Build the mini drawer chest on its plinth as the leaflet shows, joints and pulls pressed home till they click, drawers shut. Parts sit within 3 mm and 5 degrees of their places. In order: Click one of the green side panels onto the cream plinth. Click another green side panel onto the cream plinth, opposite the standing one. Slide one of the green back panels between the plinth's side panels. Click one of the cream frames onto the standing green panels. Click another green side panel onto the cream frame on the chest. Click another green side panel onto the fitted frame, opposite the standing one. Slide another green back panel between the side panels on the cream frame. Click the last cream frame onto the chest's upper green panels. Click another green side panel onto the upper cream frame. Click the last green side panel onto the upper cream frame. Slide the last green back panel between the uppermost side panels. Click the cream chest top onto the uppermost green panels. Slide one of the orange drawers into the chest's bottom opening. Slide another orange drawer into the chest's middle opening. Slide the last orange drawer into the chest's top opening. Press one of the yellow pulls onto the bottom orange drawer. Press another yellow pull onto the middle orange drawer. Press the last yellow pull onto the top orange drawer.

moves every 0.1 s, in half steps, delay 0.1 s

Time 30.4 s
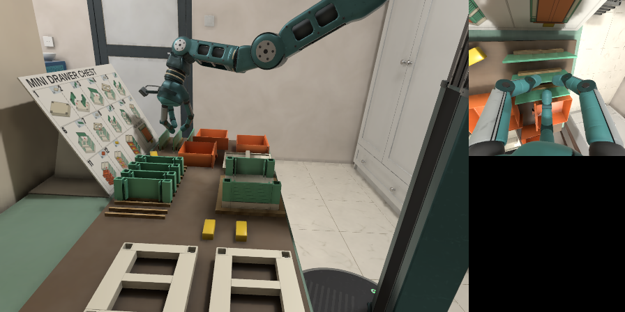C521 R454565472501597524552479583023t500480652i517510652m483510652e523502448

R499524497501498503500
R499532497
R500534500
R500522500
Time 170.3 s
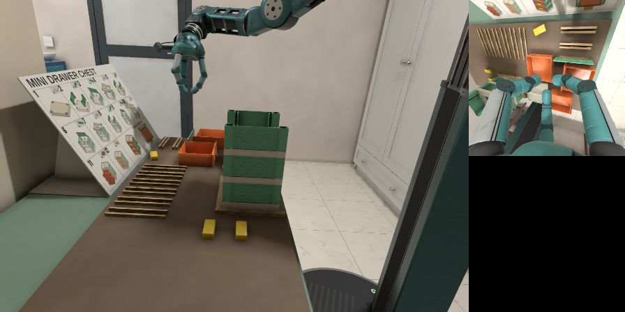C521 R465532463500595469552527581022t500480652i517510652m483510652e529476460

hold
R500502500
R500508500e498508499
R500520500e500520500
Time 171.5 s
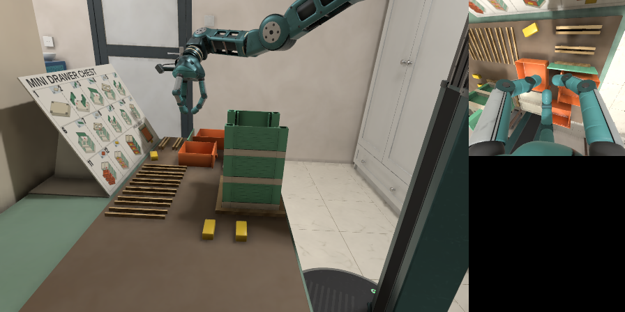C521 R465548463499595469552527581022t500480652i517510652m483510652e529491460

R500540500e500540500
R500540500e500542500
R500540500e500542500
R500538500e500542500
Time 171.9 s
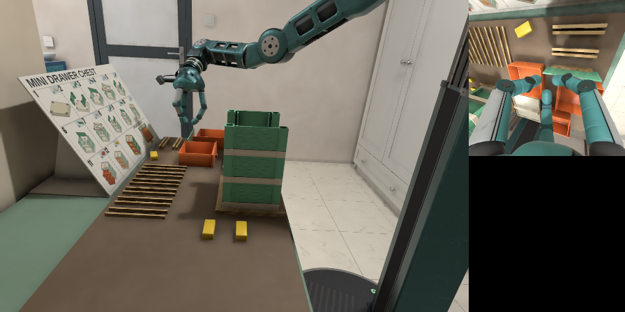C521 R465557463499595469552527581022t500480652i517510652m483510652e529500460

R500528500e501544498
R500514500e501530498
hold
hold
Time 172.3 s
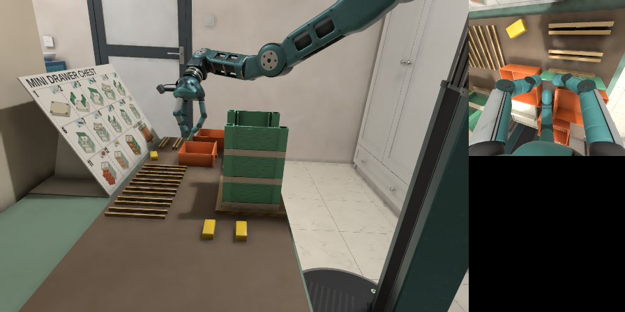C521 R465563463499595469552527581022t500480652i517510652m483510652e529509460

hold
hold
hold
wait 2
R500518500
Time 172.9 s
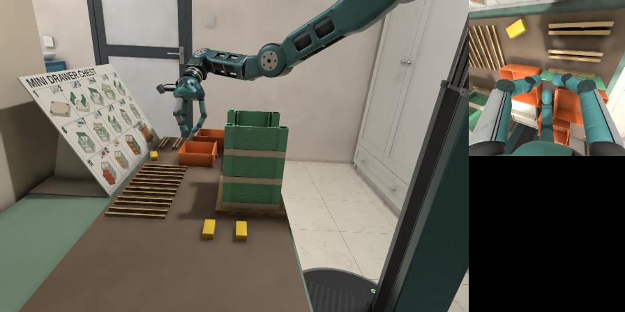C521 R465563463499595469552527581022t500480652i517510652m483510652e529508460

R500534500
R498538499
R498532499
R501518498
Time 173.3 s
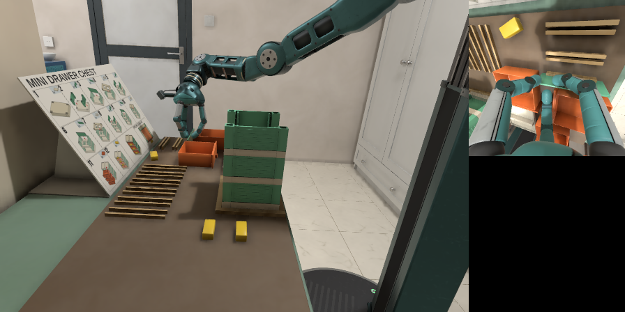C521 R464568463499595469552527581022t500480652i517510652m483510652e528507460

R500506500
hold
hold
Rt500502500i498499500m502499500
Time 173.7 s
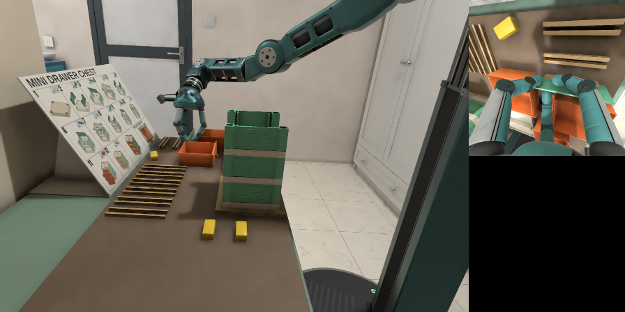C521 R464571463499595469552527581022t500480652i517510652m483510652e528506460

Rt500505500i496498500m504498500
hold
Rt500505500i496498500m504498500
Rt500505500i496498500m504498500
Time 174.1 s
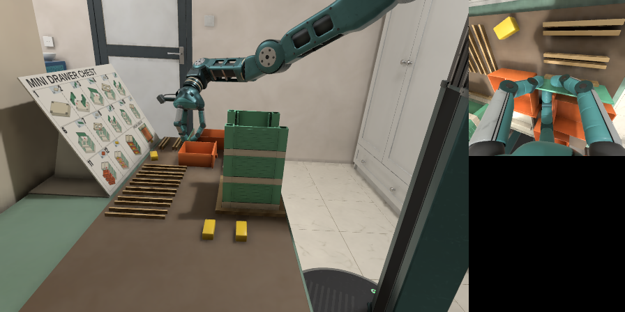C521 R464571463499595469552527581014t500485652i514508652m487508652e528506460

Rt500505500i496498500m504498500
Rt500505500i496498500m504497500
Rt500505500i496498500m501500500
Rt500506500i495497500
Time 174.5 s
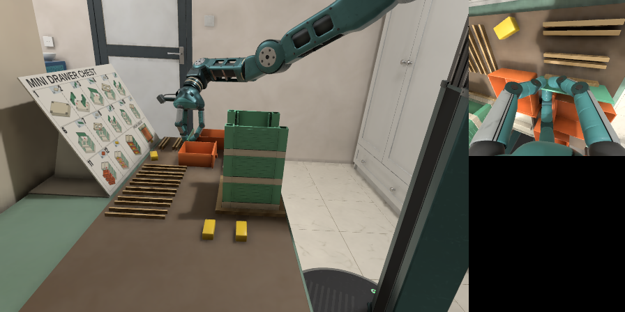C521 R464571463499595469552527581006t500490653i510506653m489506653e528506460

Rt500502499i498499499m503498498
Rt500510493i488493491m517490490
Rt500519487i477487481m528484480
Rt500525483i471483474m533481472
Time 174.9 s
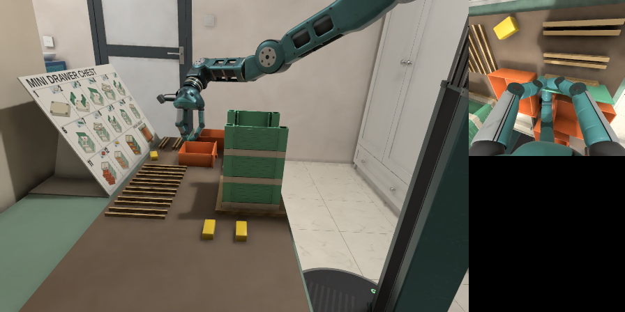C521 R464571463499595469552527581001t500493652i507504651m490506653e528506460

Rt500523484
Rm532482473
hold
Rm532482473
R500498500
R500494500e500494500
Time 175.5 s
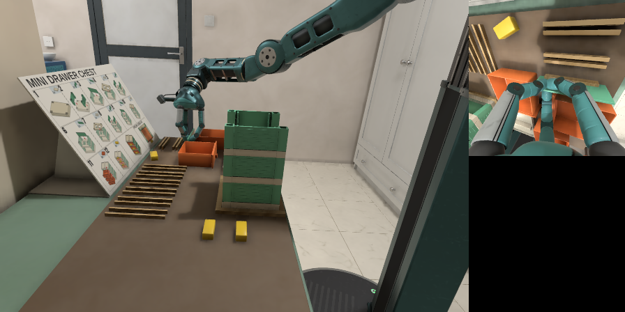C521 R464571463499595469552527581000t500494651i506503651m491505652e528506460

R500484500e500484500
R500472500e500472500
R500462500e500464500
R500454500e501462498
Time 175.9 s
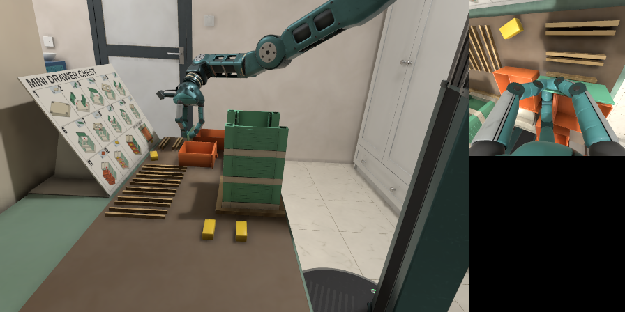C521 R464566463499595469552527581000t500494651i506503651m491505652e528503460

R500448500e504464498
R501454498e503464499
R501460498e501460498
R500460500e500458500
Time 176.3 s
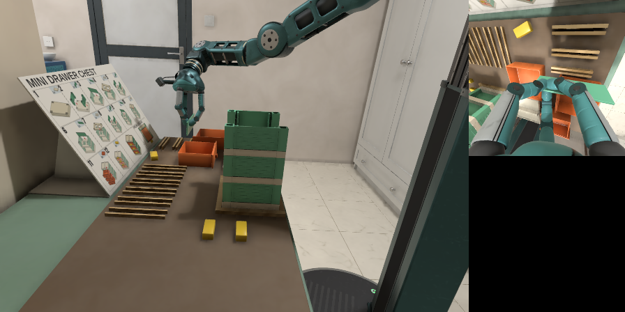C521 R464556463499595469552527581000t500494651i506503651m491505652e528495460

R500458500e500460500
R500458500e500460500
R500462500e500458500
R500460500e500458500
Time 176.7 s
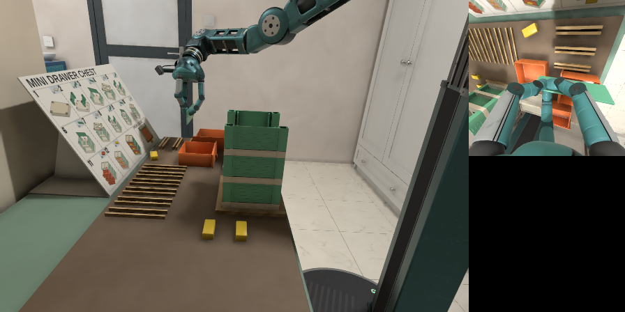C521 R464548463499595469552527581000t500494651i506503651m491505652e528486460

R500456500m533482473e500460500
R500458500m533482473e500460500
R500460500m533482473e500460500
R500462500m533483473e500460500
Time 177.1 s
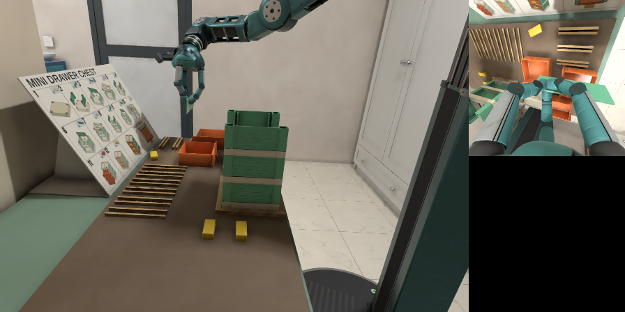C521 R464539463499595469552527581000t500494651i506503651m491505652e528478460

R500462500m533483473e500460500
R500462500t499522485m533483473e500460500
R500460500m533483472e500460500
R500460500m533483472e500460500
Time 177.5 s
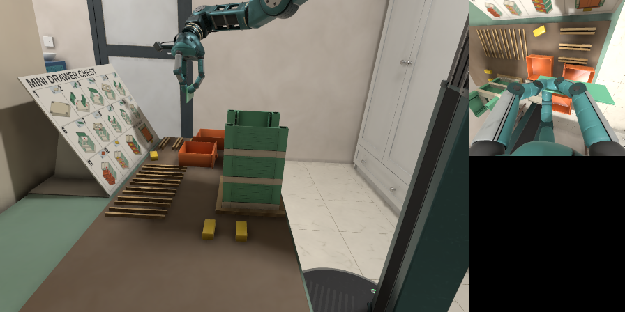C521 R464532463499595469552527581000t500494651i506503651m491505652e528469460

R500462500m533483472e500460500
R500464500t499522485m533483472e500460500
R500468500t499522485m533483472e499458502
R500478500t499522485m533483472e497462501
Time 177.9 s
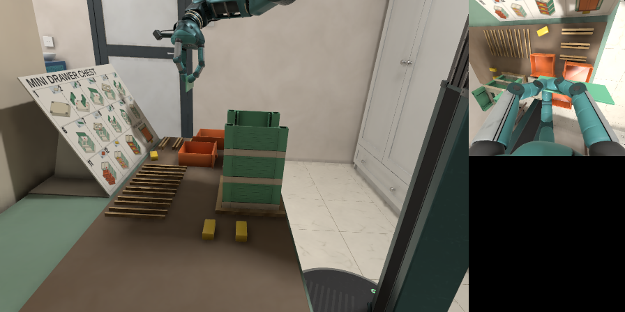C521 R464523463499595469552527581000t500494651i506503651m491505652e528461460

Rt499522485m533483472e499478502
Rt499522485m533483472
Rt499522485m533483472
R500498500t499522485m533483472
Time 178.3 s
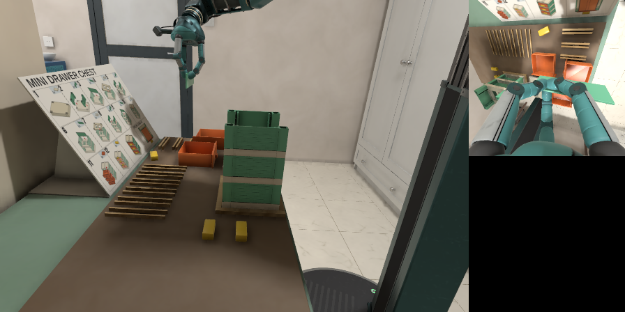C521 R464521463499595469552527581000t500494651i506503651m491505652e528456460

Rt499522485m533483472
Rt499522485m534483472
R505498491t499522485m534483472
R510498478t499522485m533483472
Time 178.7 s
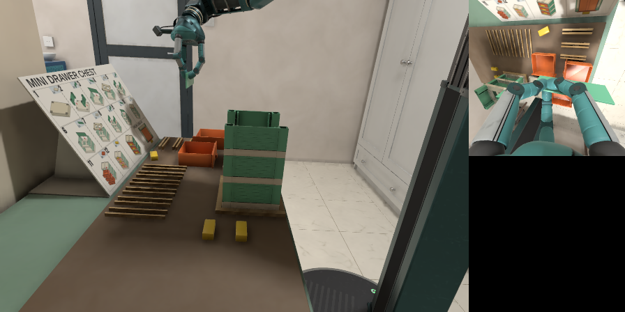C521 R464521463499595469552527581000t500494651i506503651m491505652e528456460

R518500460m533483473
R527498444t499522485m534483472
R537498427t499522485m534483472
R543496414t499522485m534483472
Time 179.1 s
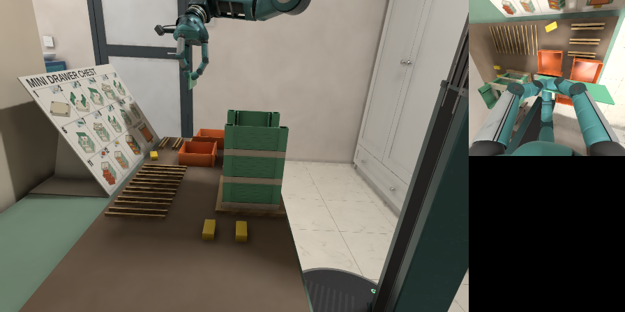C521 R469520454499595469552527581000t500494651i506503651m491505652e534467454

R547496402t499522485m534483472
R551496395t499522485m534483472
R553498392t499522485m534483472
R554496390t499522486m534483472
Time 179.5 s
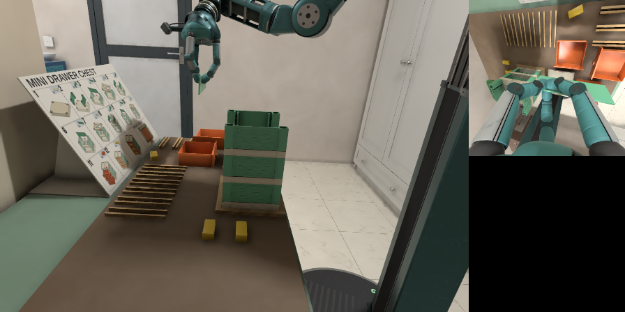C521 R479520432499595470552526581000t500494651i506503651m491505652e546481441

R553496392t499522486m534484472
R553498392t499522486m534484472
R553498392t499522485m534484472
R552496394t499522485m534484472
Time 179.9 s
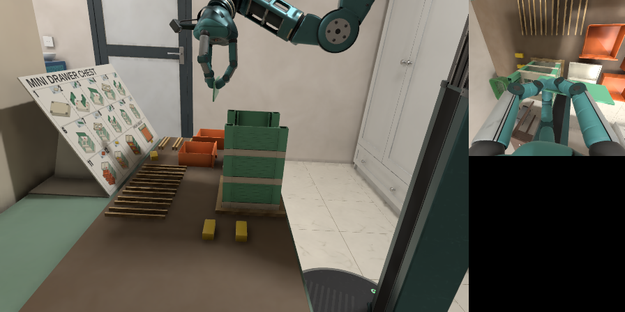C521 R490519409499595470552526581000t500494651i506503651m491505652e559490429

R551496395t499522485m534484472
R548498403t499522486m534484472
R536512429t499522486m534484472
R521526459t499522486m534484472
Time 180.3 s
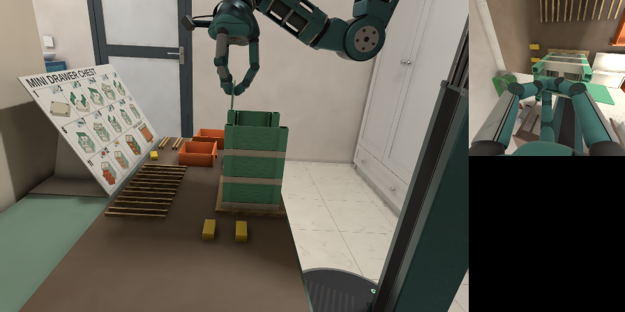C521 R500519388499595470552526582000t500494651i506503651m491505652e569493421

R507522483t499522486m534484472
R502510497t499522485m534484472
Rt499522485m534484472
Rt499522486m534484472
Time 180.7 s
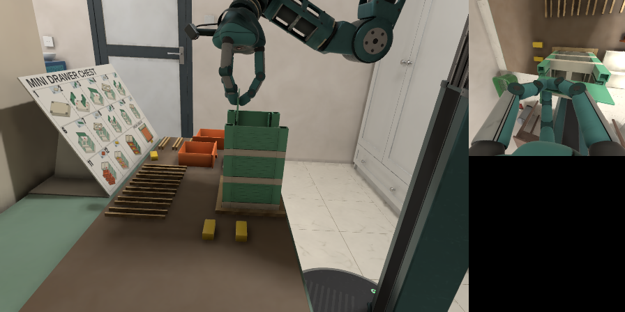C521 R501523384499595469552527581000t500494651i506503651m491505652e573494420

Rt499522486m534484472
Rt499522486m534484472
Rt499522486m534484472
Rt499522486m534484472
Rt499522486m535484472
Rt499522486m535484472
Rt499522486m535484472
R498500496502498497500t499522485m534484472
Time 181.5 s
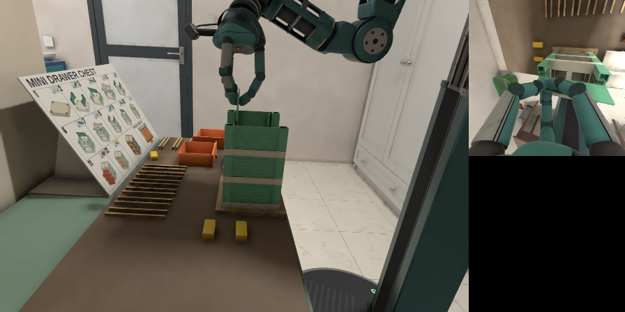C521 R501523384499595469552527581000t500494652i506503651m491505652e573494420

R494502494503496495500t499522485m534484472
R494504494503496495500t499522486m535484472
R497506498t499521486m535484472
R500504500t499521486m535484472
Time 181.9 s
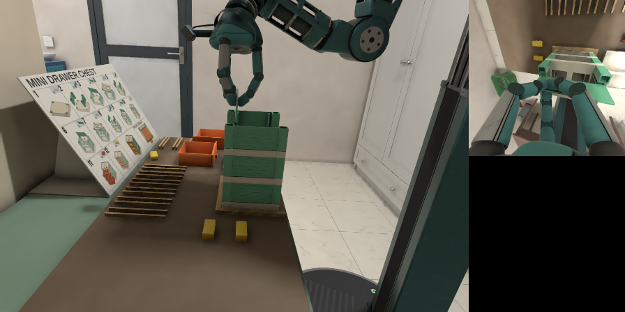C521 R501523383503596471551524583000t500494651i506503651m491505652e570493420

R502504501t499521486m534485472
R502506501t499522486m535485472
R500508500t499521486m535484472
R500512500t499521486m535484472
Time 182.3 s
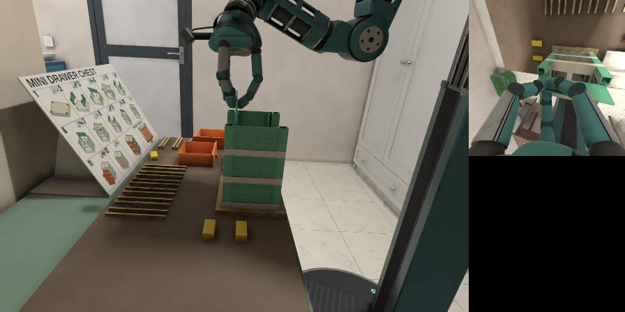C521 R501524383503596471551524583000t500494652i506503651m491505652e570493420

R500512500t499521486m535485472
Rt500523484m532482474
hold
hold
